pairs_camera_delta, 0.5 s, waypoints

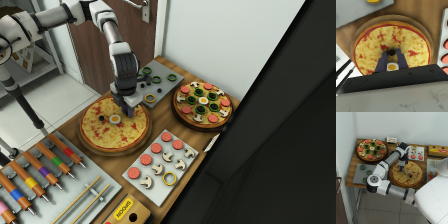R -152 -1 775, -12 61 79, 74 58 -33, 26. Base. Camera 674, 11 -61 -79

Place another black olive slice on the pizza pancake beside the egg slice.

position x=+52 y=-62 z=+26 rotation rx=+0.0 ry=+0.0 rz=+0.0 | base forward=+0 left=+0 turn_left=+0.0
